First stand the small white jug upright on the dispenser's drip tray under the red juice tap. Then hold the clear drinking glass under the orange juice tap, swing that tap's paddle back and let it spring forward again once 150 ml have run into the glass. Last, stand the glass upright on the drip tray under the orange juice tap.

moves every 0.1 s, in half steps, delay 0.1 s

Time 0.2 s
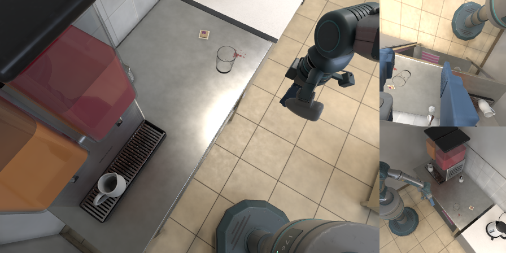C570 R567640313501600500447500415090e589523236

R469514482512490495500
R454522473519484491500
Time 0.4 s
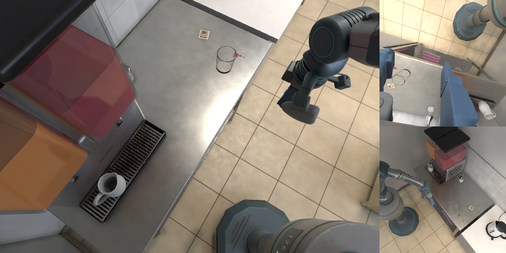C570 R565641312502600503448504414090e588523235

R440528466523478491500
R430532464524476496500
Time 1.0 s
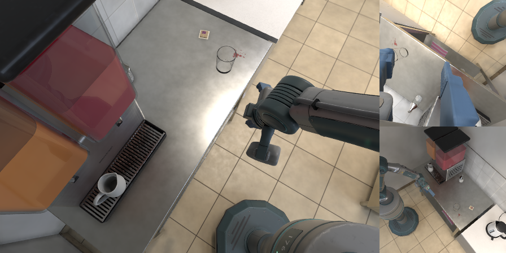C570 R543652302501596528473527408090e581522228

R413540456513472519500
R411540456509472523500
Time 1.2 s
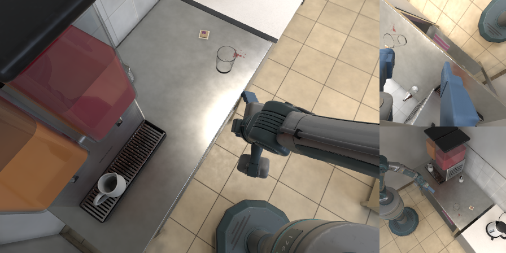C570 R534656298493594533481532407090e578522227

R409540452504472526500
R409540450500474528500
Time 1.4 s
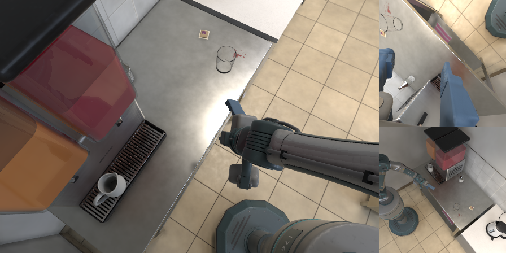C570 R521661292479592534489533406090e572524228

R411542450496476528500
R411544448496478530500
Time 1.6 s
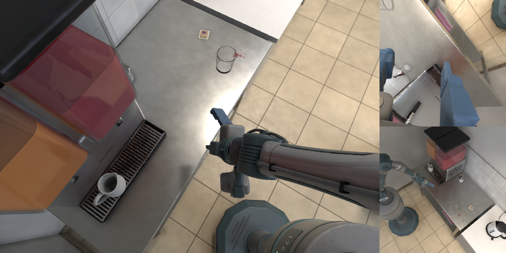C570 R512665287468589531495531405090e568526231

R411544450494478532500
R411540450490478531500
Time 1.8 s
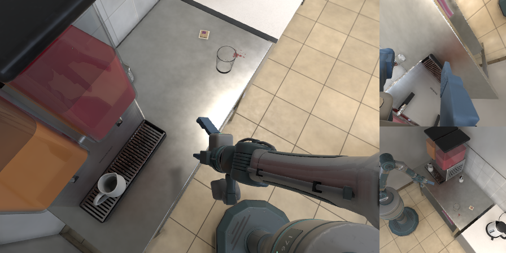C570 R502670282456586527499529404090e562530234

R415538453486480529500
R417536455484482529500
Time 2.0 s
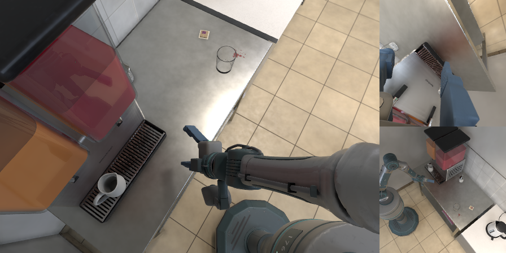C570 R495673278448583521503526403090e560532236

R421534455482482529500
R423532457482482529500
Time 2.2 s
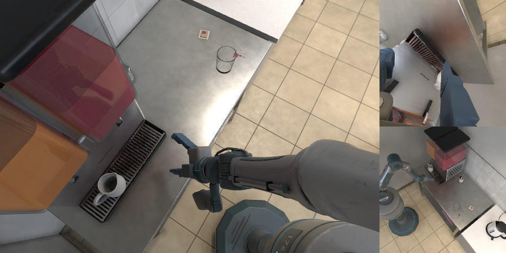C570 R486677273439578512506520402090e554537239

R426532459480484529500
R428530461478484529500
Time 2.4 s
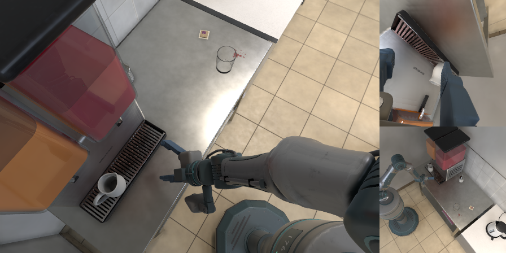C570 R478681268431573503511515402090e548543243

R434528464480484527500
R438524466480484525500
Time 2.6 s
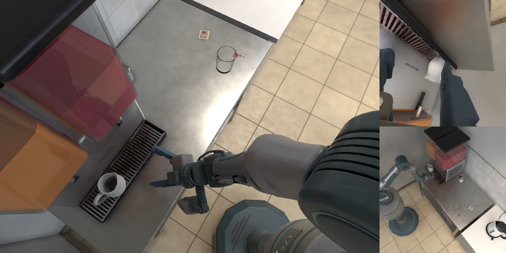C570 R470684264425566493516508402090e543549247

R452520473485488521500
R465514484489492515500
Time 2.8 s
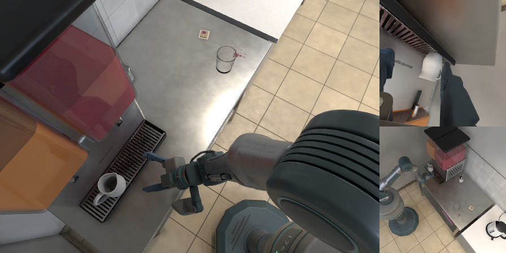C570 R463687259420557483522502402090e537559251

R482506493493496510500
R494500498
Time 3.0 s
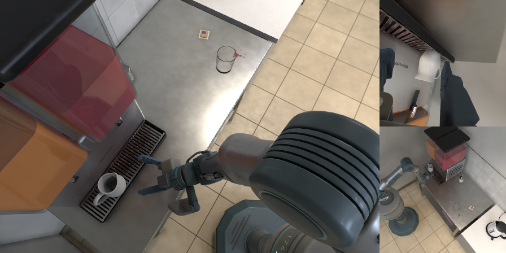C570 R460689258418554480523500403090e535562253

hold
hold
